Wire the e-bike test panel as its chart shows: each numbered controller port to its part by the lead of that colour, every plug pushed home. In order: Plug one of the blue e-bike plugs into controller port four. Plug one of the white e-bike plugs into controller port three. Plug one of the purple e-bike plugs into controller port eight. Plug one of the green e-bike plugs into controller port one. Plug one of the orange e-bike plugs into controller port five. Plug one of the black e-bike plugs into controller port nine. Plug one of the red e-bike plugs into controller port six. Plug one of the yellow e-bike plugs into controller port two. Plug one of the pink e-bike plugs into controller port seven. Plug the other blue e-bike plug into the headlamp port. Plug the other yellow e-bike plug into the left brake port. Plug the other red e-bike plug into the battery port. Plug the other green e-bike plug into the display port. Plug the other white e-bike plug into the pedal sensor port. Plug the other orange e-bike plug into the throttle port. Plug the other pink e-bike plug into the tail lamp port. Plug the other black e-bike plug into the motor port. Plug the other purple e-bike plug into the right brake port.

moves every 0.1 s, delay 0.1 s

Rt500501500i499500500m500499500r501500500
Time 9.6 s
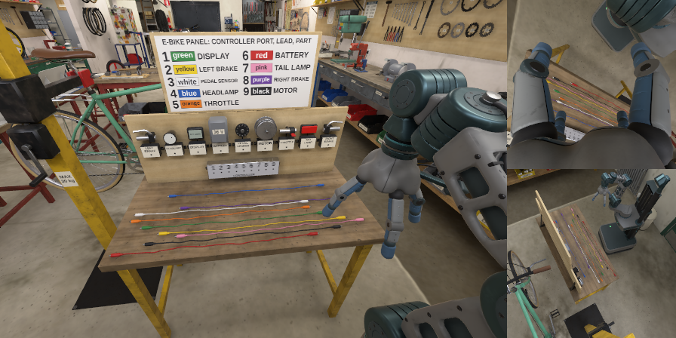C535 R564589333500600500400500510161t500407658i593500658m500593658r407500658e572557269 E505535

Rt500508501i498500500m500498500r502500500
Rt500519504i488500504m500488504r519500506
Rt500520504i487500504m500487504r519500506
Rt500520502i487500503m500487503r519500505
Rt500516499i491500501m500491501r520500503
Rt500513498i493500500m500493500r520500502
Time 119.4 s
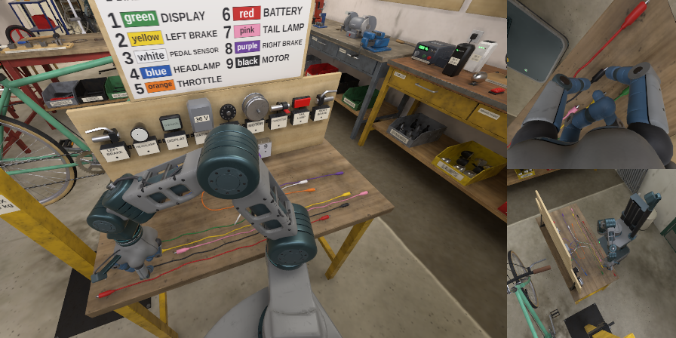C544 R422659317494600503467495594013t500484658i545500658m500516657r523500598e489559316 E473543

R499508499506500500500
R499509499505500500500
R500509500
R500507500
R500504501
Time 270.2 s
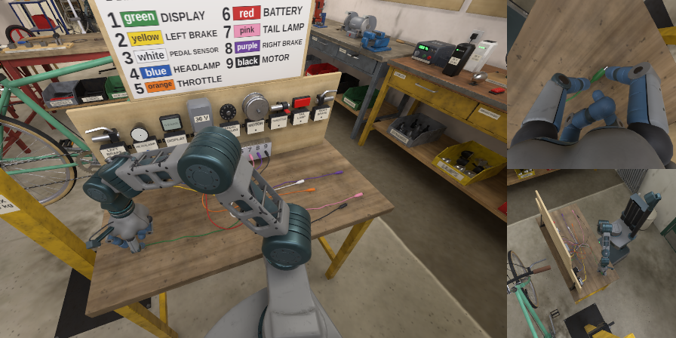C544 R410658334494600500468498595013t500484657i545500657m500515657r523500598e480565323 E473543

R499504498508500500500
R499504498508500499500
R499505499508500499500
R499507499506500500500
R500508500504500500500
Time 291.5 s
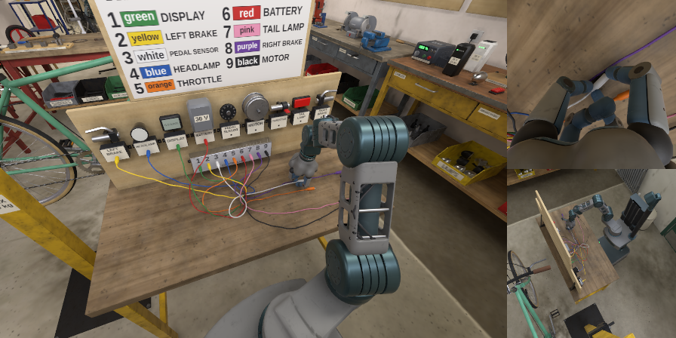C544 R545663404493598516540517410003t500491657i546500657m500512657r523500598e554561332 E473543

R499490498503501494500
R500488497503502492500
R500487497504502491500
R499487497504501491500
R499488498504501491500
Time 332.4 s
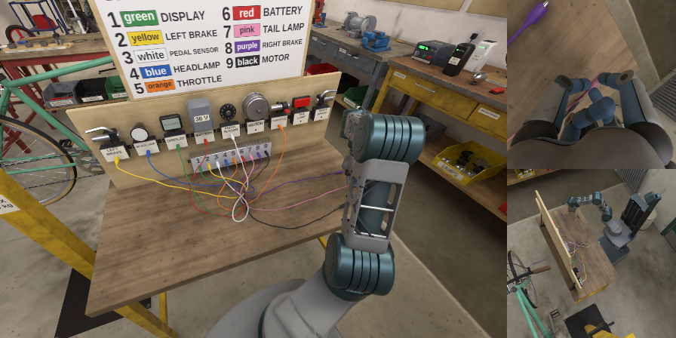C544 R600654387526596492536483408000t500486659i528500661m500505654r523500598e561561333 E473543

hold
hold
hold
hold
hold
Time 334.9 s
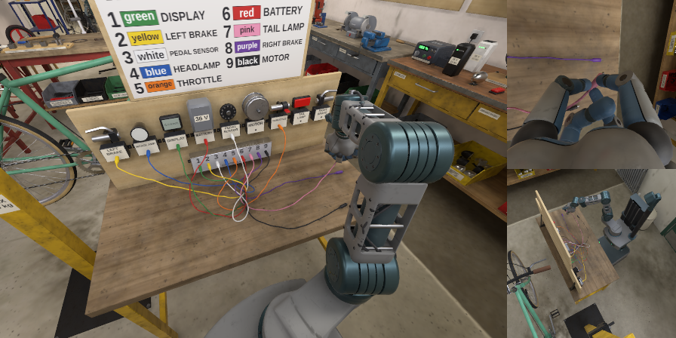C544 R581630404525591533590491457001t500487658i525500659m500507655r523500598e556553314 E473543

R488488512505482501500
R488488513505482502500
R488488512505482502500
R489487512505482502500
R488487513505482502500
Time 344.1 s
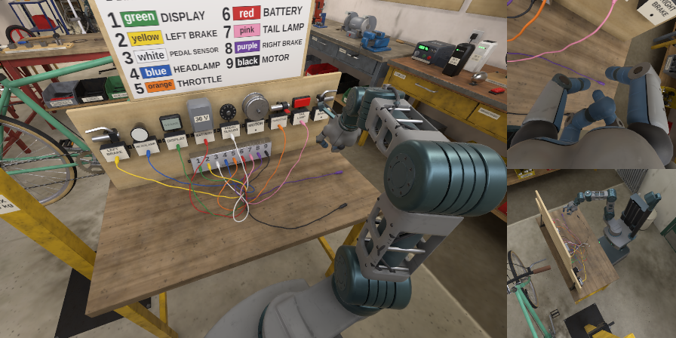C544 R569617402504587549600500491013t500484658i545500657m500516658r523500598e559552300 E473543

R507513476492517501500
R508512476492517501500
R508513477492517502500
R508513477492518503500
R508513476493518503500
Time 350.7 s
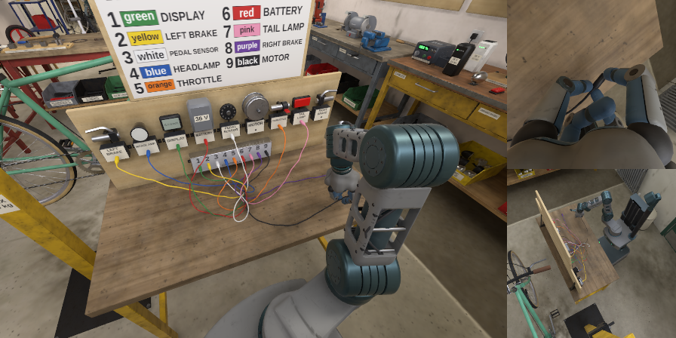C544 R580654373528596502547488413003t500490657i540500659m500511656r523500598e555553312 E473543

Ri488500499
Ri486500497
hold
hold
hold
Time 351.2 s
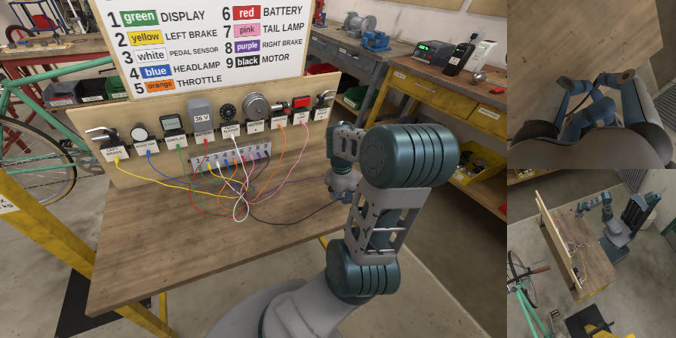C544 R580654373528596502547488413003t500490657i526500658m500511656r523500598e555553312 E473543

R499498500i497500499
R495489500i497500499
R490479502499498499500i497500500
R483474505498493496500
R476476509498487494500
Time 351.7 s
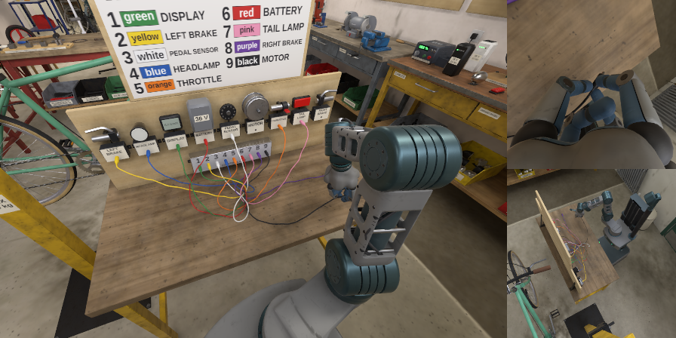C544 R578649373529596502548487413003t500490657i523500658m500511656r523500598e554552310 E473543

R473481511497484492500i497500499
R473486512497484491500i496500498
R474488512498484491500
R474489512499483491500
R475489511499483491500
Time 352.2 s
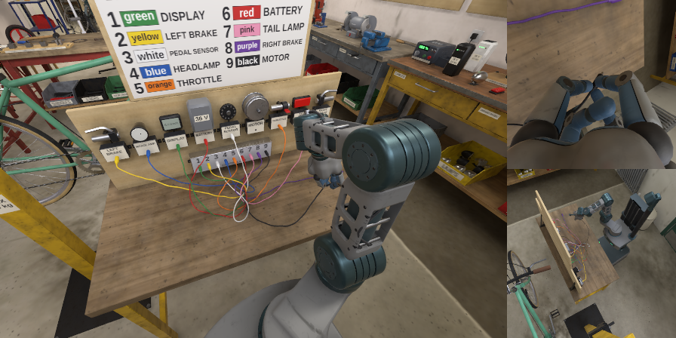C544 R565639378540591508567477429003t500490657i522500657m500511656r523500598e548552311 E473543

R475489511499483491500
R475489511500483491500
R476489510500483491500
R476489511501483491500
R476490511501483492500
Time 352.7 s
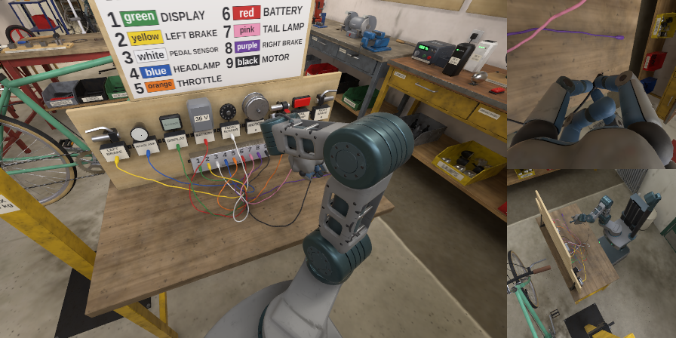C544 R552633385550584521581464453003t500490657i521500657m500511656r523500598e541552314 E473543

R476490510502484492500
R477489510502484492500
R477489510502483492500
R477490510503483492500
R477490510503483493500
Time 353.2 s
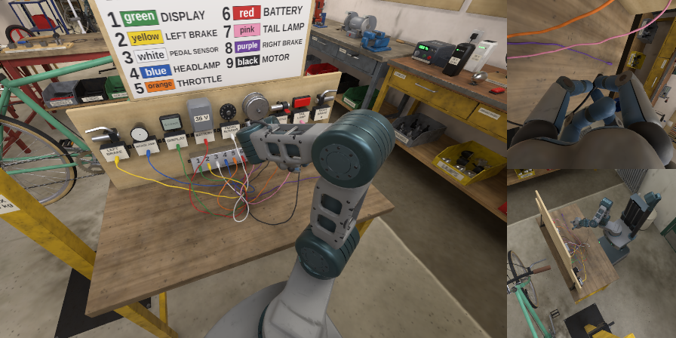C544 R540627391552576540585453478003t500490657i521500657m500511656r523500598e537552315 E473543

R478490510503483493500
R478490510504482493500
R478489510505482493500
R479489509505483494500
R479490509504483494500
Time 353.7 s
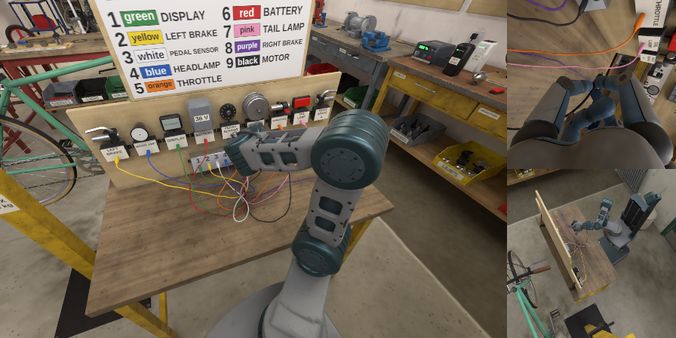C544 R528621397545566560582443501003t500490657i521500657m500511656r523500598e536552314 E473543

R479490510504483494500
R479490510505483495500
R480492512505483495500
R480495515505484494500
R482501521505488492500
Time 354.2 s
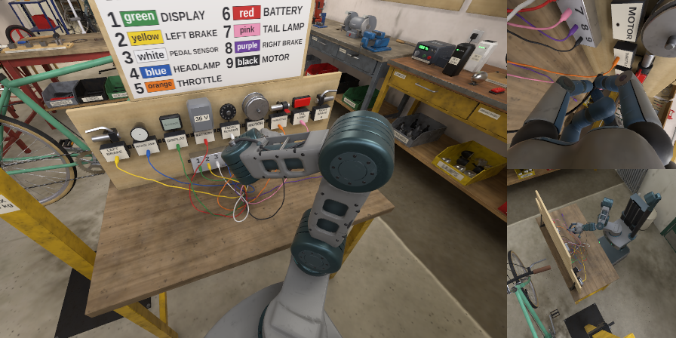C544 R516616403530556577572434520003t500490657i521500657m500511656r523500598e538551313 E473543

R483506526505492491500
R486510527505496491500
R488512525504499492500
R491512523503500493500e471510520
R493510520503500494500
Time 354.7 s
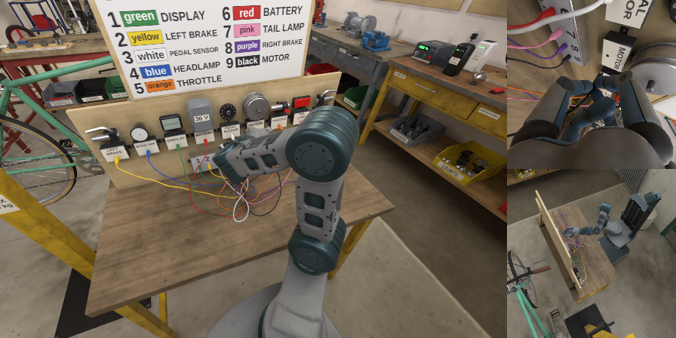C544 R508619416528546585558422523003t500490657i521500657m500511656r523500598e525553320 E473543

R497506511
R498502504
hold
hold
hold
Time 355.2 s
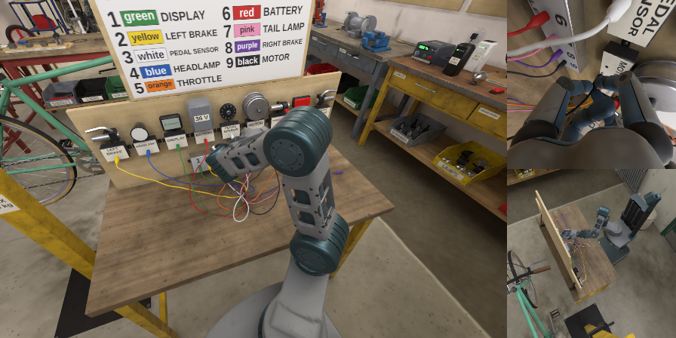C544 R506621421530542586554418521003t500490657i521500657m500511656r523500598e518556325 E473543

hold
hold
R500500502501498500500
R499500504501497500500
R500500506501497500500
R499500506502497501500
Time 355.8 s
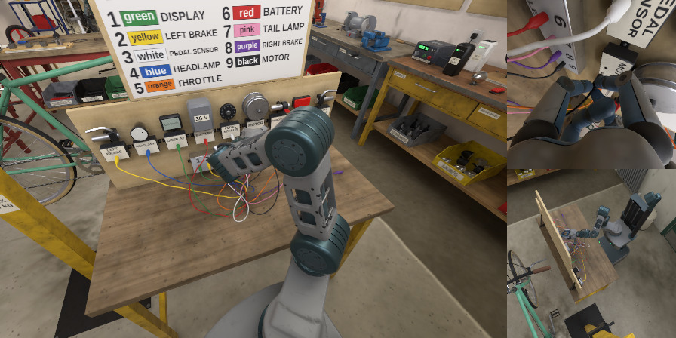C544 R506621422528541587553418522003t500490657i521500657m500511656r523500598e519556325 E473543

R499500505502497501500
R499500504
R499500504500499500500
R498500504
hold
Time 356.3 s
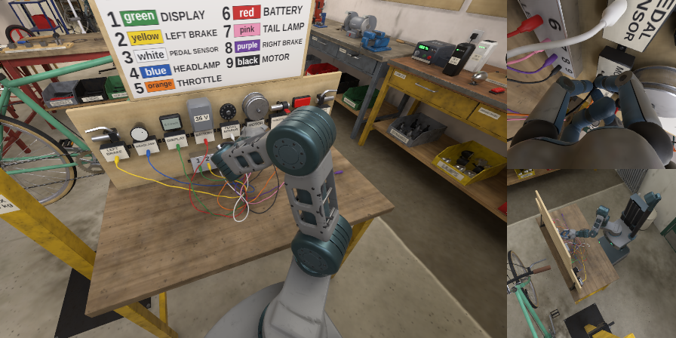C544 R505621425525540589553418522003t500490657i521500657m500511656r523500598e520556326 E473543

hold
hold
R499500502i502500501
R498500504i504500501
R498500505i505500502
R497500506
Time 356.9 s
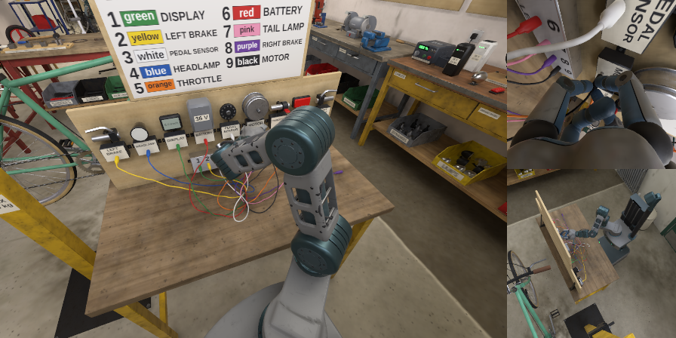C544 R505621426525540588553418522002t500490657i522500657m500511656r523500598e519556327 E473543

R497500507i500500501
R496500508i498500499
R496500508
R495500509
hold
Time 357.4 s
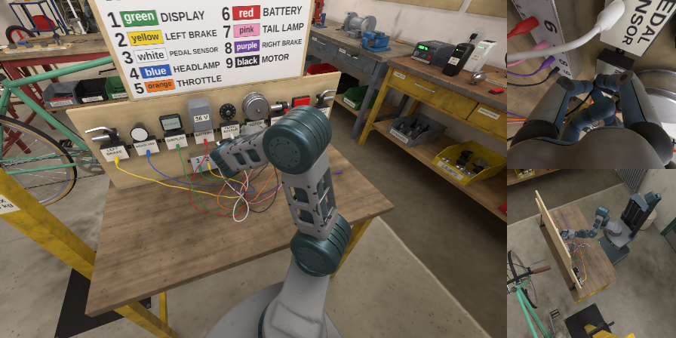C543 R504621428525540588553418522002t500490657i523500658m500511656r523500598e518556328 E473543

Ri499500500
hold
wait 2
R499500502
R500500498
R502499494
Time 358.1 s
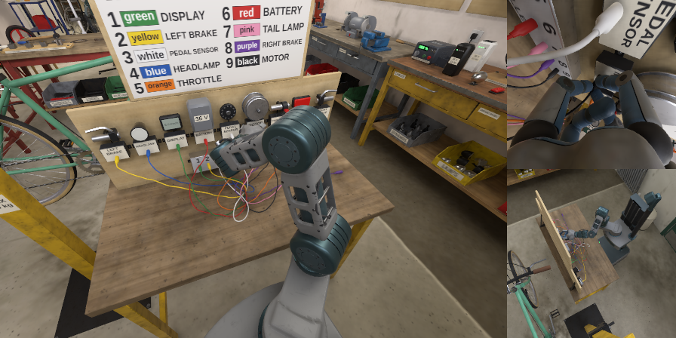C544 R504622428525540588553418522002t500490657i523500658m500511656r523500598e518557328 E473543

R503499491
R504499489
R504500490
R504500493
hold
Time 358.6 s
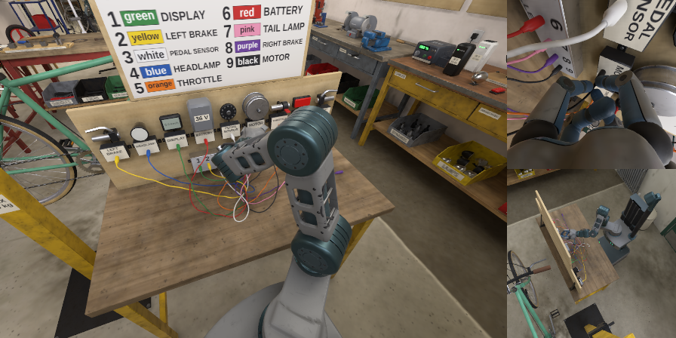C544 R506622423524539589553418522002t500490657i522500658m500511656r523500598e520555325 E473543

hold
hold
Rt500494501i507500499m500505501
hold
R500500499i507500499
R499500500i510500500
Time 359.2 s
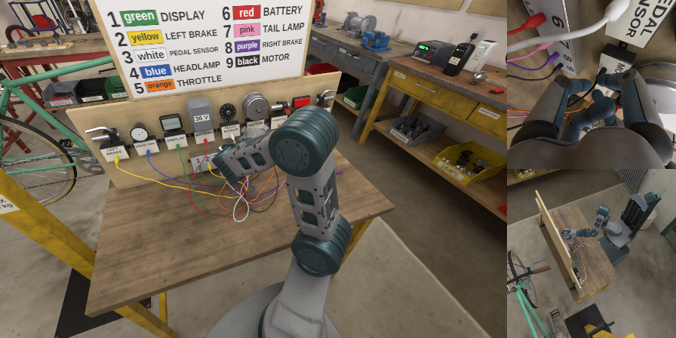C544 R506621423524540589553418522010t500486658i527500657m500514657r523500598e521555325 E473543

Ri511500500
Ri512500501
Ri511500500
hold
Ri505500500
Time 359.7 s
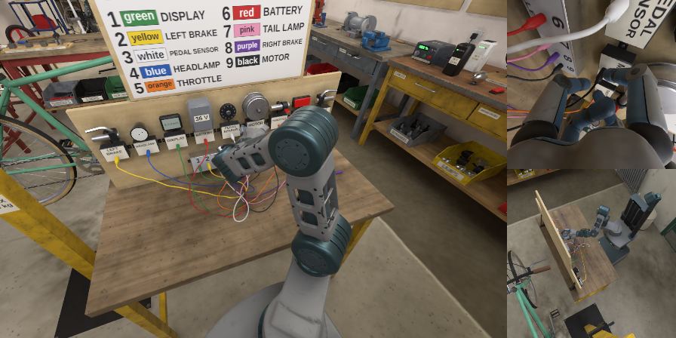C544 R506621423524540589553418522012t500485658i542500657m500516657r523500598e520555325 E473543

hold
hold
R494494491
R489488482499500502500
R490485475496501506500
R496486474493503510500
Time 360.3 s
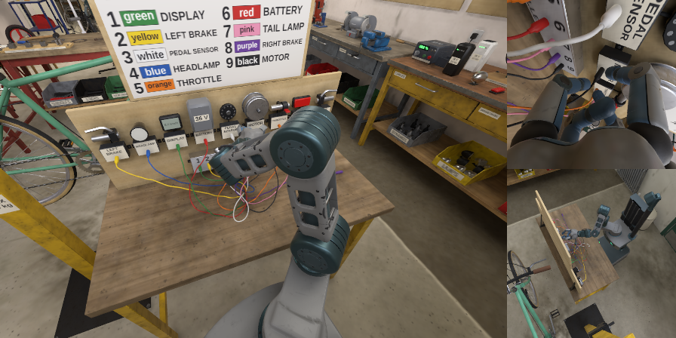C544 R503619419524540588554419522012t500485658i545500657m500516657r523500598e522554322 E473543

R502488477492503512500
R505491481492503513500
R507493483491503514500
R508494483490503514500
R509494483490502513500
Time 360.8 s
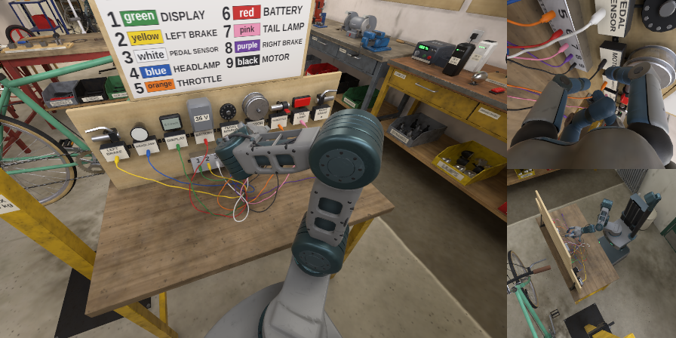C544 R504614408517556581571436529012t500485658i545500657m500516657r523500598e536552314 E473543

R510493483491503513500
R515493482491507512500
R521494482491511510500
R527495484492514507500
R531496486493517504500
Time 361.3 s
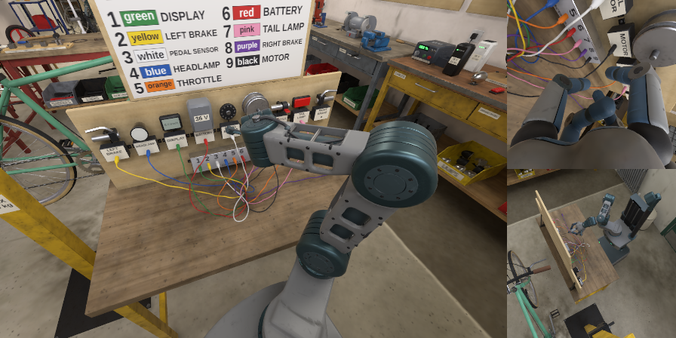C544 R510611398511571570586458530012t500485658i545500657m500516657r523500598e550552306 E473543

R533497487493519503500
R532497488493519502500
R532498490494519503500
R531500493494519503500
R531503496494519503500
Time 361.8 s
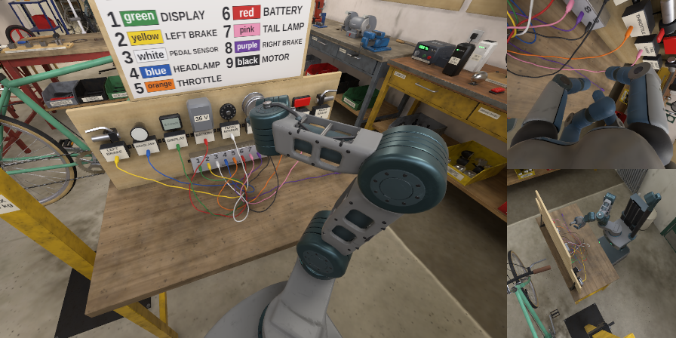C544 R527609391525580555594467506012t500485658i545500657m500516657r523500598e551552304 E473543

R529506499494518504500
R528508503495518504500
R528509506495518505500
R527510507496518505500
R527511507496518505500
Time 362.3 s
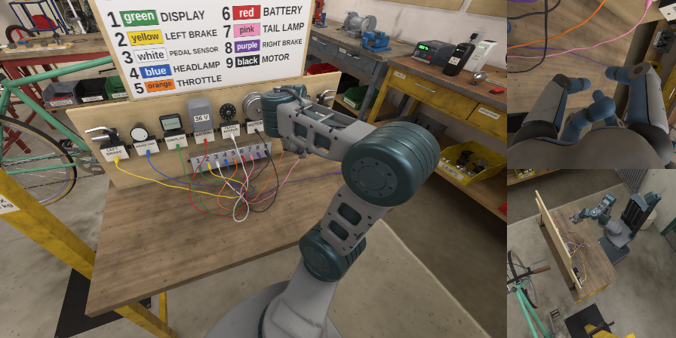C544 R543613390534587537594473477012t500485658i545500657m500516657r523500598e546551307 E473543

R527511507496518506500
R527511508497518506500e502502518
R528511508498518506500
R528511508498517507500
R528511509498517507500
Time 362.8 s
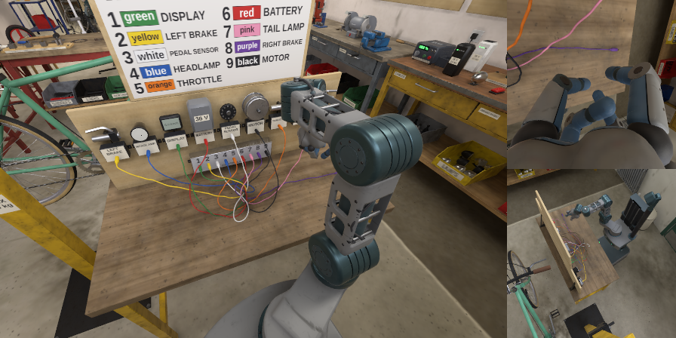C544 R557619394533592519584480449012t500485658i545500657m500516657r523500598e545552316 E473543

R528512509498518507500
R528514510499518507500
R526516514500517507500
R525518518500517507500
R524521521500517508500
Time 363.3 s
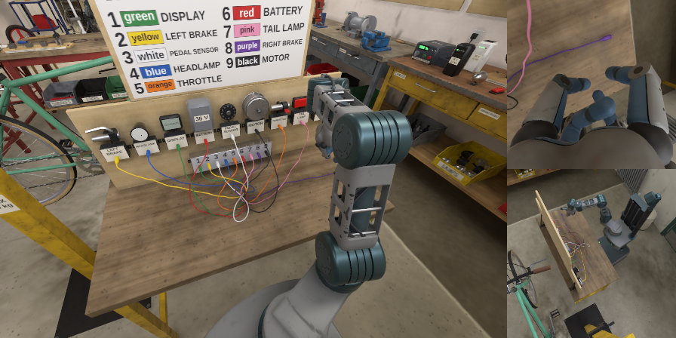C544 R572626399525597506565488425012t500485658i545500657m500516657r523500598e549556327 E473543

R523524525501517508500
R523526527502518507500
R521527529502518507500
R520529529503516507500
R517532524503512506500
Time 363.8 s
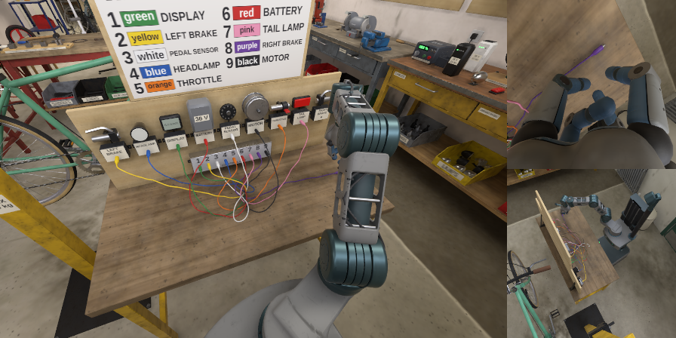C544 R584639411512599500538495408012t500485658i545500657m500516657r523500598e558566343 E473543

R512534516503509504500
R506532509e513516506
R502526504
R500514501
hold
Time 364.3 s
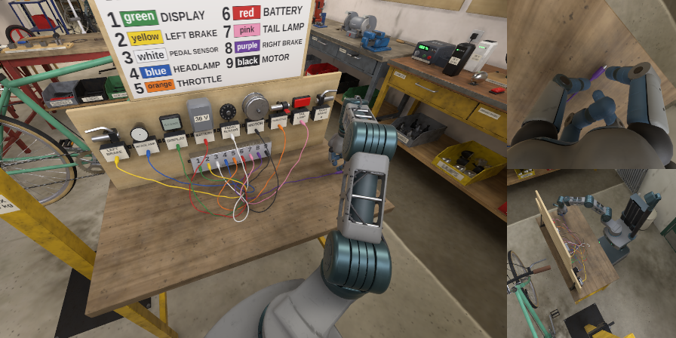C544 R589656419506600501525499403012t500485658i545500657m500516657r523500598e566576350 E473543

R499500500
hold
hold
R501502501497500501500
R502505501494500501500
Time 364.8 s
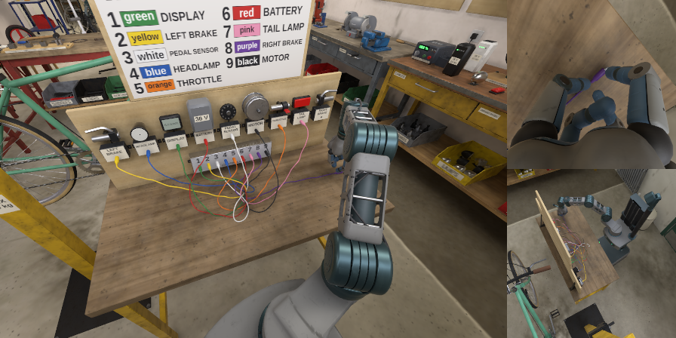C544 R589657419506600502526500403012t500485658i545500657m500516657r523500598e566576350 E473543

R502508502492500501500
R501507501492500501500
R500508501494500501500
R500510500496500501500
R500510499
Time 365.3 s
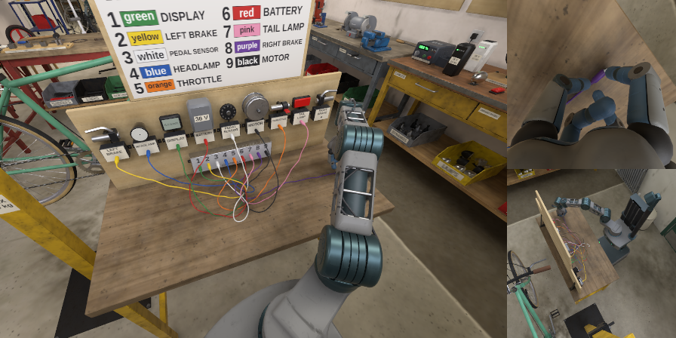C544 R590660419504599490526489404012t500485658i545500657m500516657r523500598e565583359 E473543

R500508500
R500504500
hold
hold
hold
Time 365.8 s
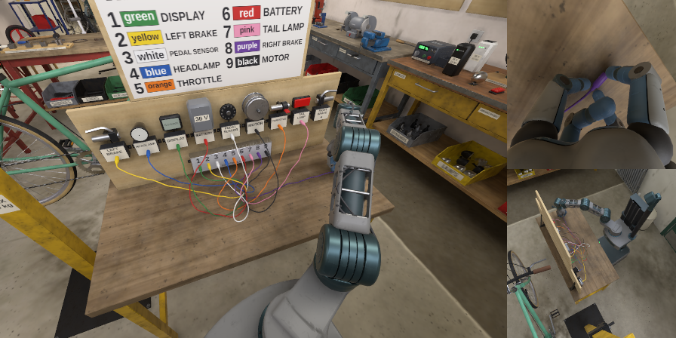C544 R590663419504599489526488404012t500485658i546500657m500516657r523500598e565585360 E473543

R500501500499500501500
hold
hold
hold
hold
hold
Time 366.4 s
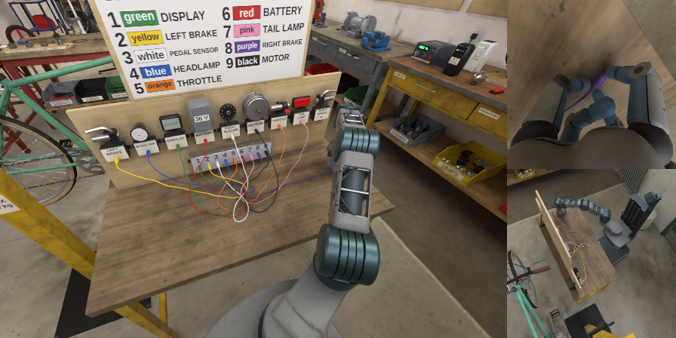C544 R590663419503599488526488404012t500485658i546500657m500516657r523500598e565585361 E473543

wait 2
Rt500501500m500498500
Rt500502500
hold
Rt500503499m500497499
Rt500503499m500497499
Rt500503499m500497499
Rt500503499m500497499
Rt500503499m500497499
Rm500496498
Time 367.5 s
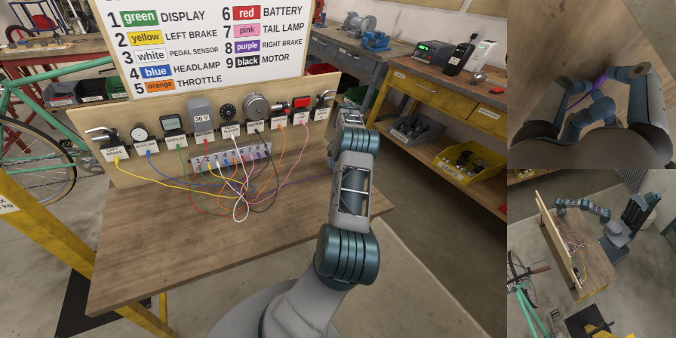C544 R590663419503599488526487404004t500489657i546500657m500512657r523500598e565585361 E473543

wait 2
R500500500
R499498500
R499495501501500498500
R499491501502500495500
R498489501502499492500
R498488501502499491500
